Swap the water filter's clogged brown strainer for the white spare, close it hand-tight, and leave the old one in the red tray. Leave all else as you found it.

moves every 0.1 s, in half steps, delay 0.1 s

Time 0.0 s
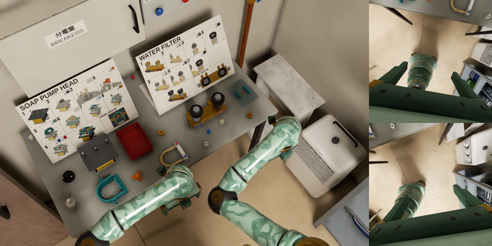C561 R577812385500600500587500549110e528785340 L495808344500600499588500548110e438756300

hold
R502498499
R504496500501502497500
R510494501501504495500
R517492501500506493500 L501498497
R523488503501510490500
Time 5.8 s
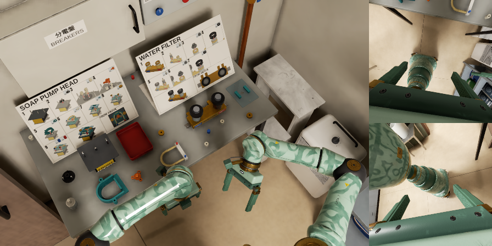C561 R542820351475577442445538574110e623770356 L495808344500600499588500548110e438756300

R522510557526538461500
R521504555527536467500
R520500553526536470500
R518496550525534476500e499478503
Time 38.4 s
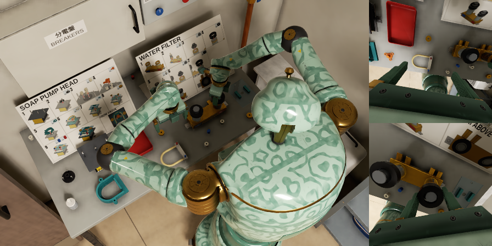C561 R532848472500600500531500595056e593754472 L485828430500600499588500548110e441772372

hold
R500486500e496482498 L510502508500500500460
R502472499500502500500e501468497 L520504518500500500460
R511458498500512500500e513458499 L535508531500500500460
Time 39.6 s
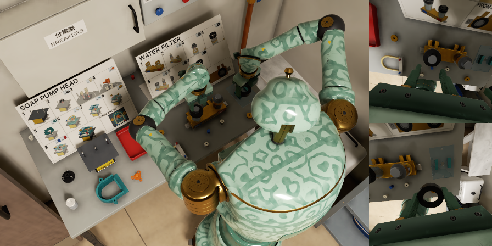C561 R562836473499600500577500564056e621743474 L513836455500600498588501548046e464776398

R600502503499546498500e612536477 L576518564
R586502504501548497500e591528473 L566514556
R569508503501546497500 L554514547
R544514499501532497500 L539510535
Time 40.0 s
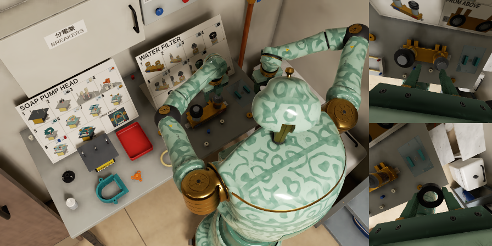C561 R581836474500600500594500533056e644750469 L529839467500600498588501548046e484779409

R522518498499518498500 L526508524
R507512500e508514498 L512504512
R500504500 L502500503
hold
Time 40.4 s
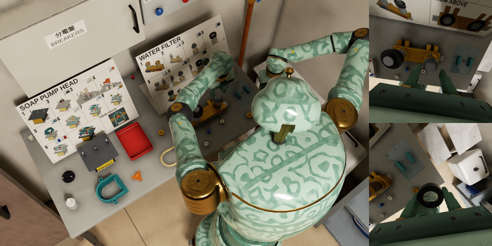C561 R586840474500600500598500522056e650753467 L534841472500600499588500548046e494779412

hold
hold
L501508497
L501518497
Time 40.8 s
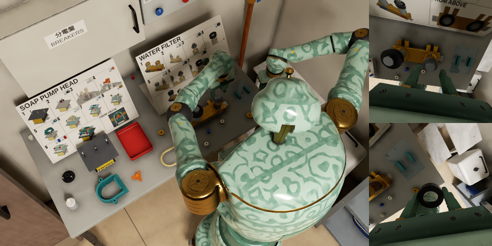C561 R586840474500600500598500522056e650753467 L534841472500600499588500548046e494779412

L501526497
L501530497
L499526498
L500520500
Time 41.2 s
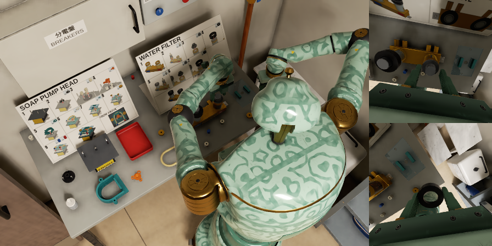C561 R586840474500600500598500522056e650753467 L534847471500600499588500548046e495782411

L500510500
hold
hold
L499498498500500500460
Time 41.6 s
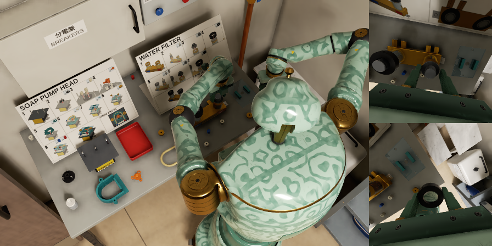C561 R586840474500600500598500522056e650753467 L534849471500600499588500548046e496783411

L499498498500500500460
L500498500500500500472
hold
hold
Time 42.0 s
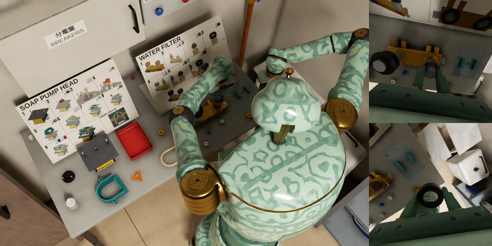C561 R585840474500600500598500522056e650753467 L534849471500600499588500548026e496783411

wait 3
L501486497
L501468497
L500448488
L503440470
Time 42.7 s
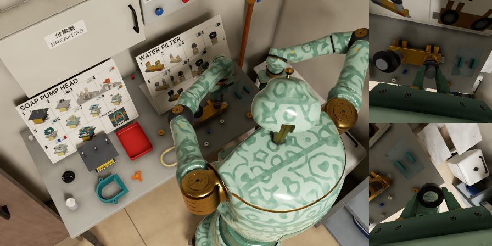C561 R586840474500600500598500522056e650753467 L534846471500600499588500548026e494782411

L505450439
L507472407
L507502391
L509530394
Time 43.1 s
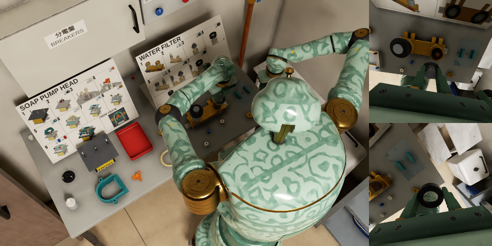C561 R586840474500600500598500522056e650753467 L534836460500600501588500548026e482778408

L508564416
L504590441
L503602463
L503600477
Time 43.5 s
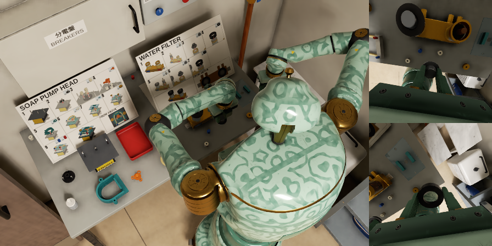C561 R586840474500600500598500522056e650753467 L536848442500600499588500548026e475785403

L500584488
L501564495
L501542497
L499526498
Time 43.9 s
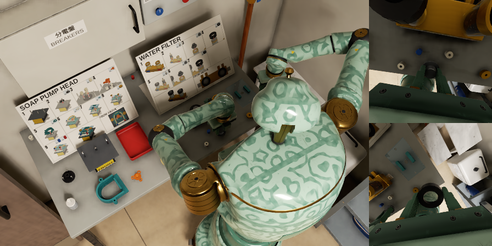C561 R585840474500600500598500522056e650753467 L536866439500600499588501548026e478796398

L500510500
hold
hold
L500500500
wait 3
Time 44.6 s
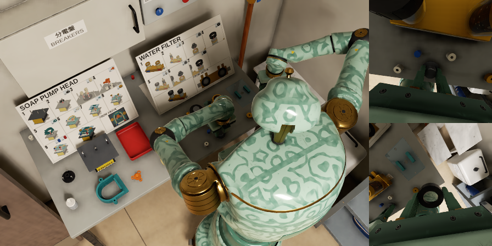C561 R586840474500600500598500522056e650753467 L536869439500600499588500548026e479798397

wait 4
L500500500500500500520
hold
hold
hold
L501496497
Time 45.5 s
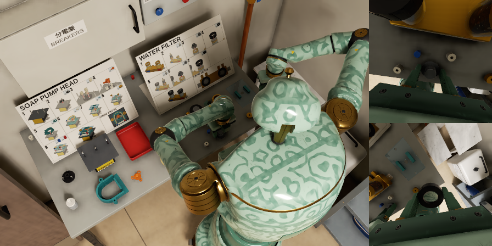C561 R585840474500600500598500522056e650753467 L536869439500600499588500548046e479798397

L501486497
L500472500
L501454502
L500436504
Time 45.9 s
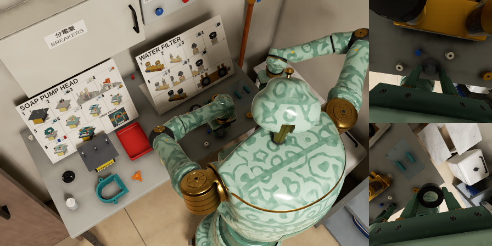C561 R585840474500600500598500522056e650753467 L536865439500600499588500548046e478796398

L498420513
L498412527
L498420548
L496434570
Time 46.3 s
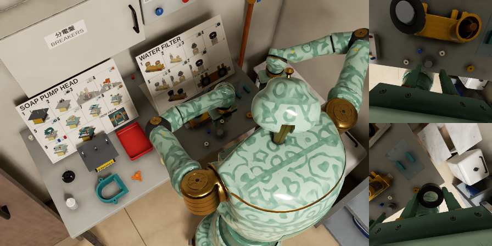C561 R585840474500600500598500522056e650753467 L535848443500600499588500548046e475787402

L493460586
L493482593
L494498583
L495504569
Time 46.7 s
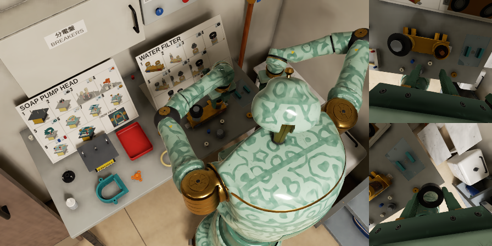C561 R585840474501600500598500522056e650753467 L534841462500600498588501548046e484780408

L497506549
L498508532
L498506515
hold
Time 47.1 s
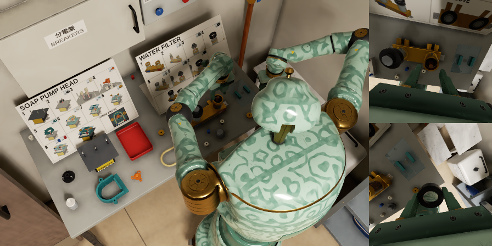C561 R586840474500600500598500522056e650753467 L534843471500600498588501548046e494779411

L500500500
hold
hold
L502500499500500500490
L501506497
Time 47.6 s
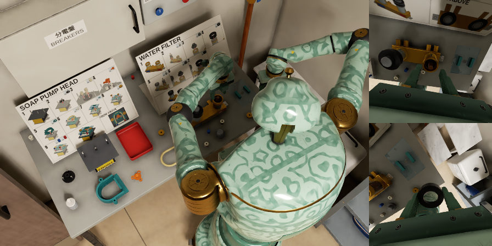C561 R586840474500600500598500522056e650753467 L534843471500600499588500548046e494780411

L501514497
L500524500
L502528499
L500524500
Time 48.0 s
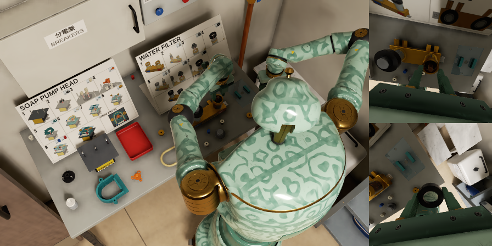C561 R585840474500600500598500522056e650753467 L534847471500600499588500548036e495781411

L499516498
L499508498
hold
L500500500
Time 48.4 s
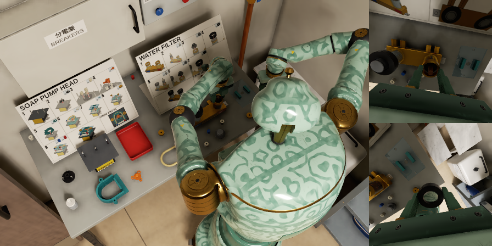C561 R585840474500600500598500522056e650753467 L534850471500600499588500548036e496783411

L500500500501500502464
hold
hold
hold
hold
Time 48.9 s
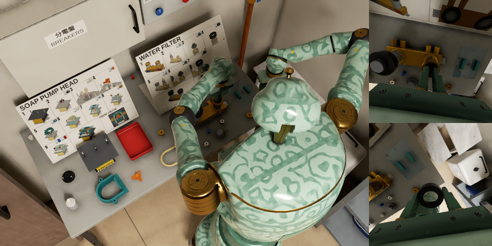C561 R586840474500600500598500522056e650753467 L534850471500600499588501548010e496783411

hold
hold
hold
L501496497
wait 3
L500486500
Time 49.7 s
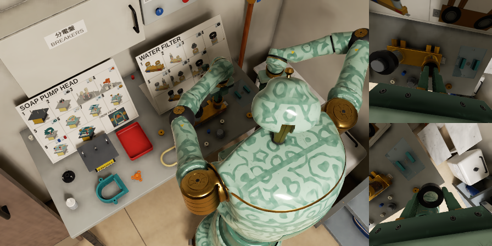C561 R586840474500600500598500522056e650753467 L534850471500600499588501548010e496783411

L500468500
L500444500
L498426497499500498500
L486412492
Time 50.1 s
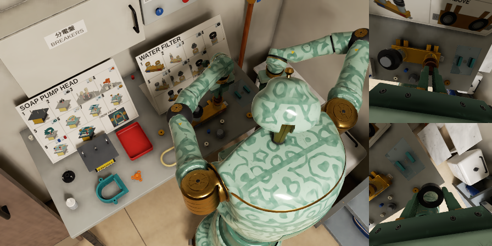C561 R585840474500600500598500522056e650753467 L534841471500600500588501548010e494780411

L466414483
L435436469
L411464458
L396484451
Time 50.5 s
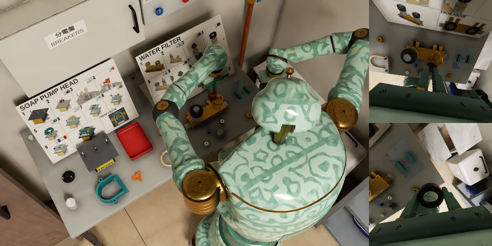C561 R586840474500600500598500522056e650753467 L524826467500600500588500548010e483772410

L396496451
L396500451
L396500451
L393500450e428508431
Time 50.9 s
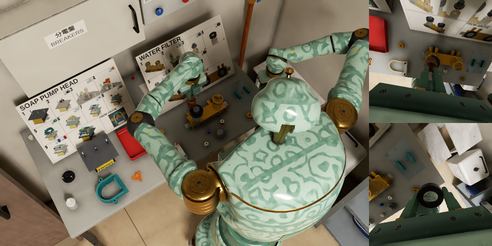C561 R586840474500600500598500522056e650753467 L502825457500600500588500548010e463771399

L393500450e434508430
L393502450e441506428
L393502450
L393500450
